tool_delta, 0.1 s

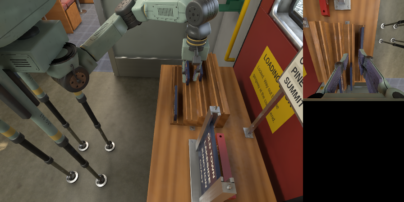R 135 446 498, 0 100 0, -99 0 11, 29. Base. Camera 652, -3 77 64, 100 4 0

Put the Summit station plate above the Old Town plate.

R449497514500499500500
